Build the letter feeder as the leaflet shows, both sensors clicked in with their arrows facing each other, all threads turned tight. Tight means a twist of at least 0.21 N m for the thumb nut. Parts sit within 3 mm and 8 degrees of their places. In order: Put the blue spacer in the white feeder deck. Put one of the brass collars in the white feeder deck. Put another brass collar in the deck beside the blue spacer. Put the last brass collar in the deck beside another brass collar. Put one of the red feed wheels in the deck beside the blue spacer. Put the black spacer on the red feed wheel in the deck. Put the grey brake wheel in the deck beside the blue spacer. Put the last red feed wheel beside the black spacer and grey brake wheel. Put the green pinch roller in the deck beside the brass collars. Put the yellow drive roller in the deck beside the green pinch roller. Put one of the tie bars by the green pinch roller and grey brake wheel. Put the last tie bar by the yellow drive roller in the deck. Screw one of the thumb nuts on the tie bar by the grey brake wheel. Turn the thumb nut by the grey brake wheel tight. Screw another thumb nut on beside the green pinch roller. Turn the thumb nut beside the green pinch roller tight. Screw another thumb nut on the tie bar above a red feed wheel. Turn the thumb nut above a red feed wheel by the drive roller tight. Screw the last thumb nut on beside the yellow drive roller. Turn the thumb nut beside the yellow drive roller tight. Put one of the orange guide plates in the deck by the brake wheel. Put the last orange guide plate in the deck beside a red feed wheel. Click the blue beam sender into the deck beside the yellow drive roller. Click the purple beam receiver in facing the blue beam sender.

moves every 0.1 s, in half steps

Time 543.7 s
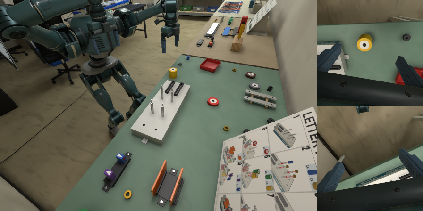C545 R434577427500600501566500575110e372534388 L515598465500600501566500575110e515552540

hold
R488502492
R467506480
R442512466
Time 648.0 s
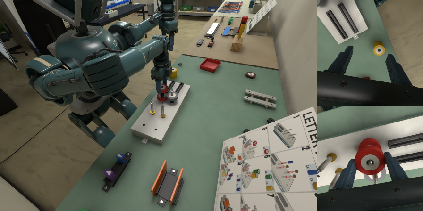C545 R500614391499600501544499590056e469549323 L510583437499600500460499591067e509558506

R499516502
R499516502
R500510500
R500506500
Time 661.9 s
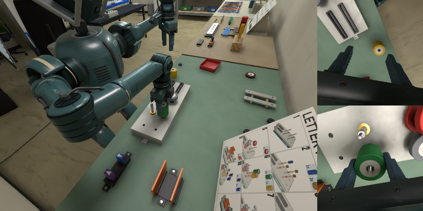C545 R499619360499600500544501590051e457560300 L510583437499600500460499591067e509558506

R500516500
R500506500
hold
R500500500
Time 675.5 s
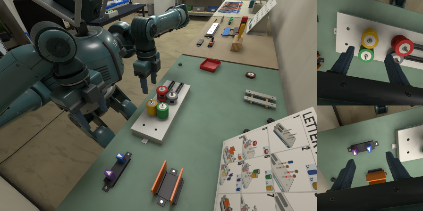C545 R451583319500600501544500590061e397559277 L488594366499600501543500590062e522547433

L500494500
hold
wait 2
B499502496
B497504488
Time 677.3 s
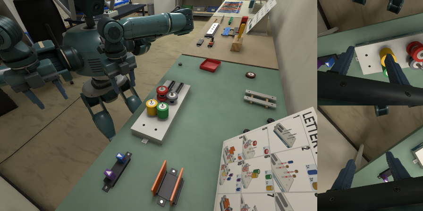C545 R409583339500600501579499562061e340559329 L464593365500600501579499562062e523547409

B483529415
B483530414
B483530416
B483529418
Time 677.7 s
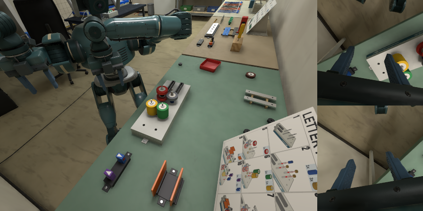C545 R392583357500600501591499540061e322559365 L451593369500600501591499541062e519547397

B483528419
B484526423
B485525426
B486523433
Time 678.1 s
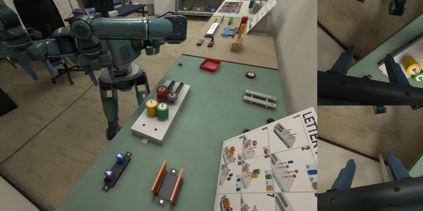C545 R379583380500600501599499516061e314559401 L439593377500600501599499516062e513547387

B487521438
B489519444
B490516451
B491514458
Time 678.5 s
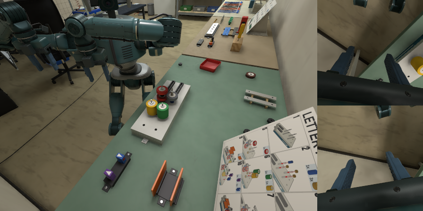C545 R374583396501600500600499499061e313559428 L433593383501600501600499499062e507547381

B492511467
B494508476
B496505484
B499503492
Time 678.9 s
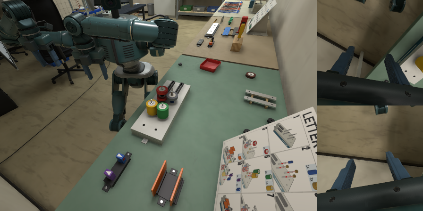C545 R372583404501600500600500491061e314559440 L430593386501600501600500491062e504547379

hold
hold
hold
hold
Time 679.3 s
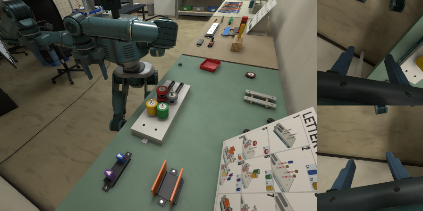C545 R372583404501600501600500491061e314559441 L430593386501600501600500491062e504547378

L525504500500484500477
L555510500500466500500
L585514499500448500500
L602518498500436500500
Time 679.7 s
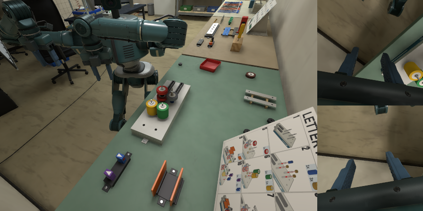C545 R372583404501600501600499491061e314559441 L437595386500600501600500507046e514547379

L612520500500430500500e614504532
L614520498501428498500e614504543
L612518500501430498500
L612518500501428498500
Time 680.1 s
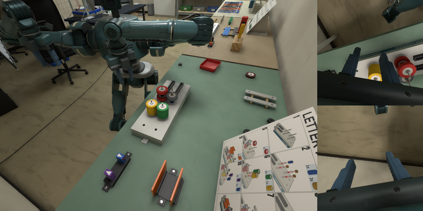C545 R372583404501600501600499491061e314559441 L464599386500600501580499560039e539549387

L613520498501428498500
L614520498501428498500
L614518498499430497500
L614518498498430499500e586540594
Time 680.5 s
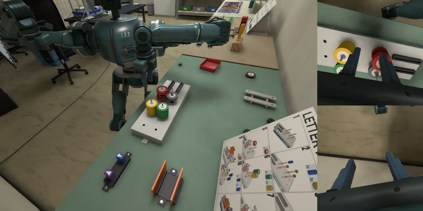C545 R372583404501600501600499491061e314559441 L488603386500600501539499592039e560557403

L612520500500430500500e574542599
L612520500501430498500
L613520498501428498500
L614520498501428498500
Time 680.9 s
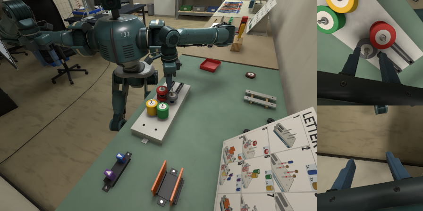C545 R372583404501600501600499491061e314559441 L511607386500600501488499599039e574567424

L613518498501430498500
L613518498499430497500
L614518498499430497500
L617520497501430498500
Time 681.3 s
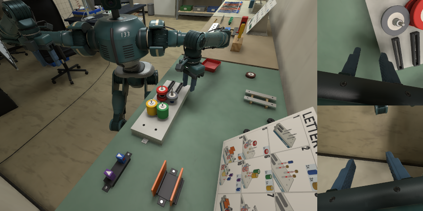C545 R372583404501600501600499491061e314559441 L535612386500600501441499580039e579577443

L615518497501430498500e501534559
L615518497501428498500
L613518496499428497500
L613520498499430497500
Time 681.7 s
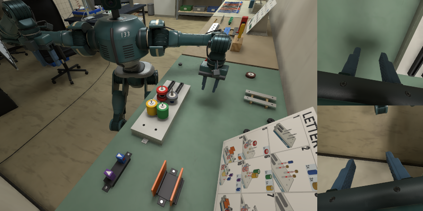C545 R372583404501600501600499491061e314559441 L556615386499600501411499546039e578582454

L615518497499430497500
L615518497501430498500e499508510
L615518497501430498500
L613518496499430497500
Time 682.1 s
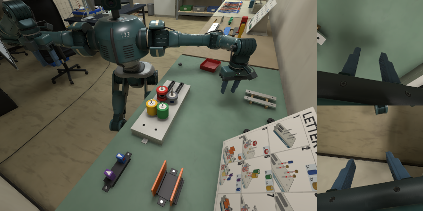C545 R372583404501600501600499491061e314560441 L583620386499600502401500489039e578584458

L613518496499430497500
L614518494499430497500
L614518494499430497500
L611516495499430497500
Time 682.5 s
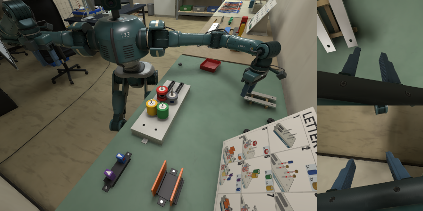C545 R372583404501600501600499491061e314559441 L606624386500600501419500442039e579581454

L597514495501440498500
L578512495501454498500
L554508495499468497500
L535504495499478497500
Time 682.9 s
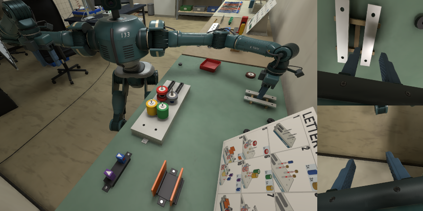C545 R372583404501600501600500491061e314560441 L623627386500600501445501416039e579578446

L517500493
L506500496
hold
hold
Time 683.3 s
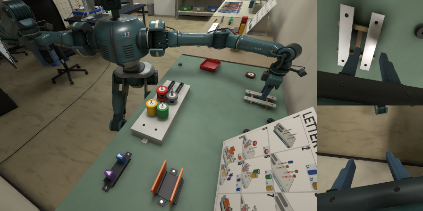C545 R372583404501600501600500491061e314559441 L625627385500600501449501414039e579577444

L501518498
L503536499501500498500
L503546499
L501540498
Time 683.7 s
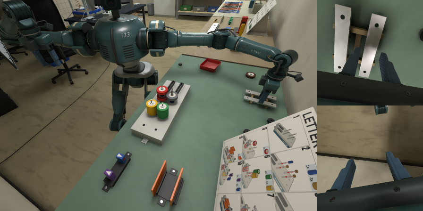C545 R372583404501600501600500491061e314559441 L625634385501600502449502414039e579578444

L500528500
L500514500
L500506500
L500504500
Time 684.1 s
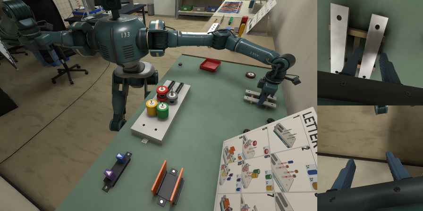C545 R372583404501600501600500491061e314559441 L626637385501600501449502414039e579578443

L500502500
hold
hold
L500500500499500502461
hold
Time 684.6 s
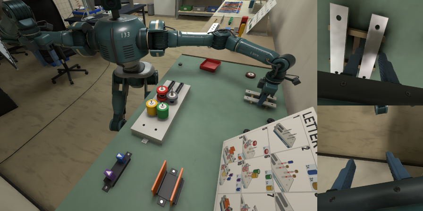C545 R372583404501600501600500491061e314559441 L625638385500600501449501414031e579578443

hold
L499500502
hold
hold
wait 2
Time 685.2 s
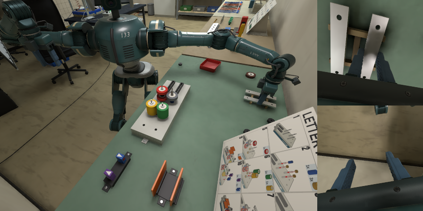C545 R372583404501600501600500491061e314559441 L625638385500600501449501414025e579578444

L500476500
L494452500500502500500
L467440493500514500500
L436440489500528500500
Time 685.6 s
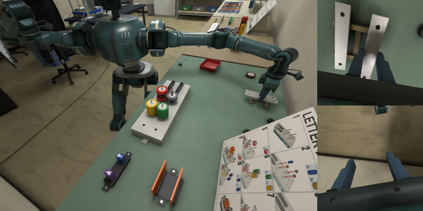C545 R372583404501600501600500491061e314559441 L624631385500600501447501415025e579578445

L412450485500536500500
L402466484500538500500
L396476482502538501500
L396478482502538501500
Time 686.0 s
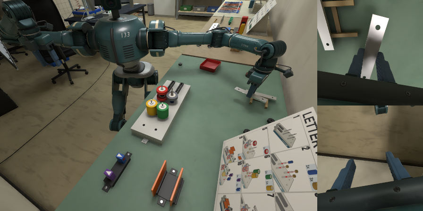C545 R372583404500600501600500491061e314559441 L606622382502600500427501431025e579579451

L394480483501538503500e498506499
L394482483501538503500e500506494
L394484481501538503500
L393484481501538503500
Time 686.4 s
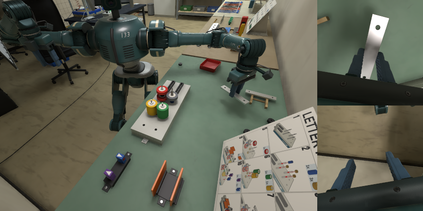C545 R372583404500600501600500491061e314560441 L581617378501600501410502457025e579579451

L394482481499538502500
L394482481500538500500
L394482481502538501500
L393482481501538503500
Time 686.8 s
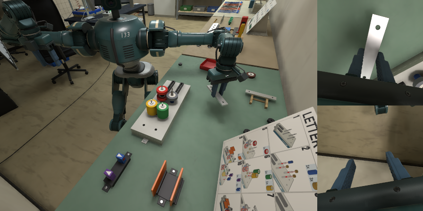C545 R372583404500600501600500491061e314559441 L562614374502600501402502479025e579576443

L396482482501536503500
L394482481499538502500
L396482482500538500500
L396482482500538500500e477472429
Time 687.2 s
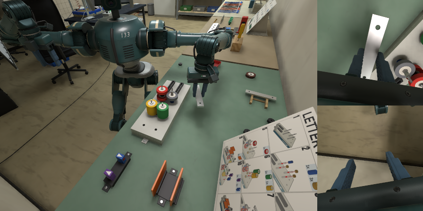C545 R372583404500600501600500491061e314559441 L537610370501600501401501510025e576573431

L396482482502536501500e476468428
L400480483499536502500
L412484485499532502500
L430488489499524502500
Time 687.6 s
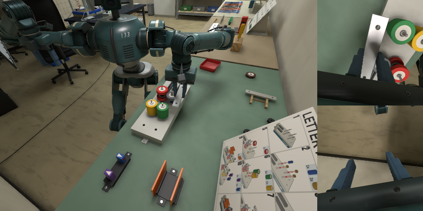C545 R372583404500600501600500491061e314559441 L517606366501600501406501535025e570567416

L450492492500516500500
L468494494502512501500
L484496497
hold
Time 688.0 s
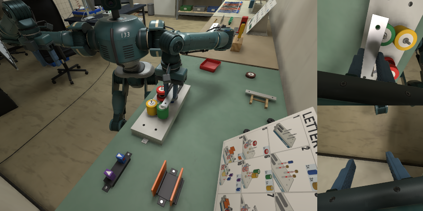C545 R372583404500600501600500491061e314559441 L509605365501600502410500544025e567565410

L500500500
hold
L499502502
L495506515497500501500
L489510528497500503500
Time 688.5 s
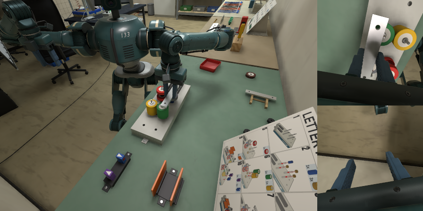C545 R372583404501600501600500491061e314559441 L509606366500600501410500544025e567565411

L487510533
L490510530
L494512519
L497512508
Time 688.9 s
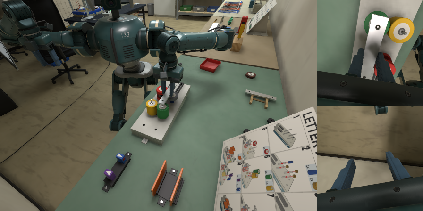C545 R372583404501600501600500491061e314559441 L506608372499600500410500544025e569566413

L500510500
L501506498
L500506500
L500506500
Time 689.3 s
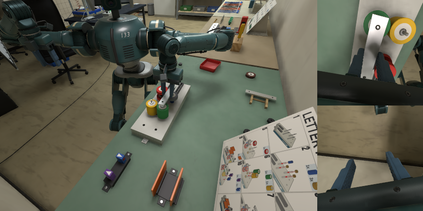C545 R372583404501600501600500491061e314559441 L506610372499600500410499544025e569567413

L500506500
L500506500
hold
L500502500
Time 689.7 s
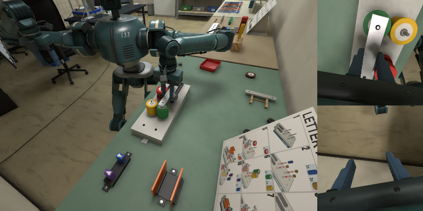C545 R372583404501600501600500491061e314559441 L506611372499600500410499544025e569567413

hold
hold
L500506500
L498512499
L498514499502502501500
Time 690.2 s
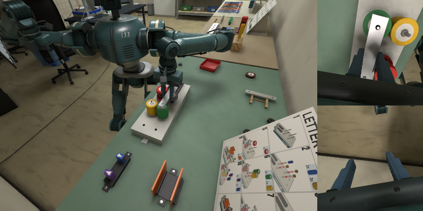C545 R372583404501600501600500491061e314559441 L506612372499600500410499544025e569568413

L500510500
L500508500500500500500
hold
hold
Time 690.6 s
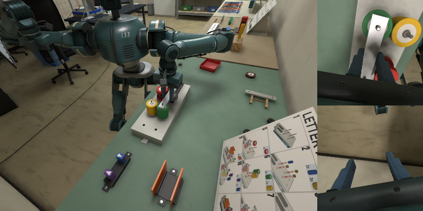C545 R372583404501600501600500491061e314559441 L506614372499600501410499544025e569568413

hold
L500500500500500500510
hold
hold
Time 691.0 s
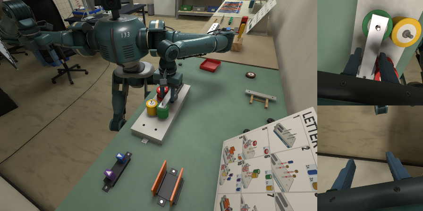C545 R372583404501600501600500491061e314559441 L506614372499600501410499544035e569568413

hold
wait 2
L500476500500500500504
L504452501501498498500
L528442505499490497500
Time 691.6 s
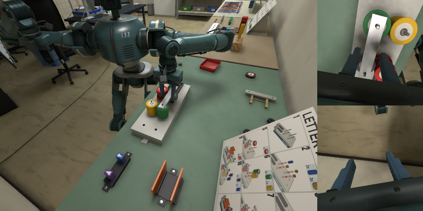C545 R372583404501600501600500491061e314559441 L507609372500600501410499544039e569567413

L558448511500478500500
L585472518500470500500
L599498521500468500500
L605514521501466498500
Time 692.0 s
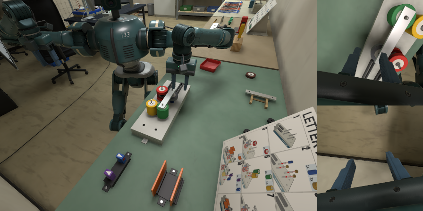C545 R372583404501600501600499491061e314560441 L519603375500600500404500529039e574570425

L605520521501464498500
L605522521501464498500
L603522520500466500500
Re501500498 L605522521500466500500e507528568
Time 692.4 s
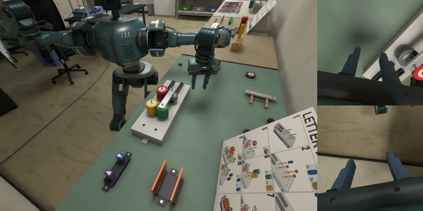C545 R372583404501600501600499491061e314560441 L542607379500600500400500503039e578576442

L602522522501466498500e503528560
L603522520501464498500e500524555
L603524520501464498500e499516548
L605524521501466498500e497516541
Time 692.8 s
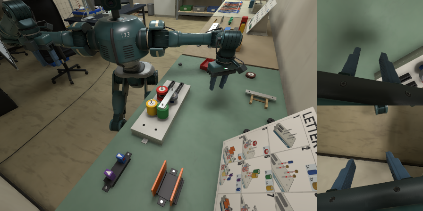C545 R372583404501600501600499491061e314560440 L564611384500600501403500478039e579581454

L603524520501466498500e497504533
L605522521500464500500e497498527
L605522521501466498500e498498518
L606522519499466497500
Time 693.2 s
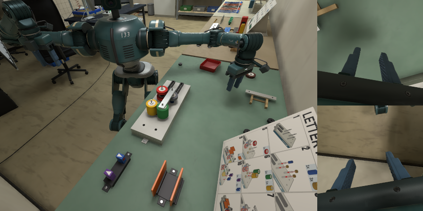C545 R372583404501600501600499491061e314560440 L588617389500600501413501451039e578581460

L605524521499464497500
L603522520498464499500
L604522518500466500500
L604522518501466498500
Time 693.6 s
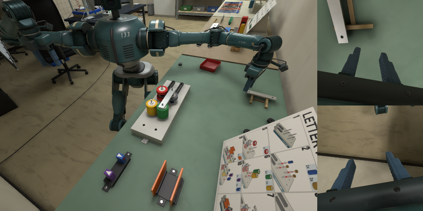C545 R372583404501600501600499491061e314560441 L610622394499600501428500430039e578580459

L600522517501466498500
L588518515499472497500
L570514511499478497500
L549510506501484498500
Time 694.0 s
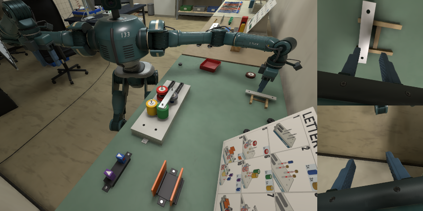C545 R372583404501600501600499491061e314560440 L629626397500600501444501417039e579578453

L531506502501490498500
L515502499
L504500499499498497500
hold
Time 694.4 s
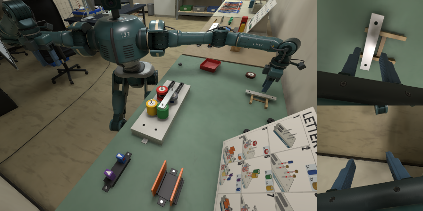C545 R372583404501600501600500491061e314560440 L633627398501600501449501414039e579577450

L499500497500500500500
hold
hold
L502522501
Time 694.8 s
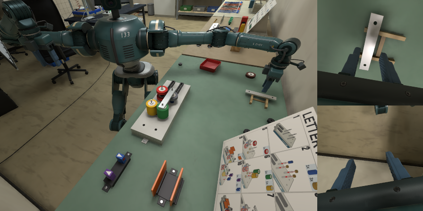C545 R372583404501600501600500491061e314560440 L633627398500600501449501414039e579577449

L502542501e497508501
L502548501e500508500
L500540500e499506502
L500526500
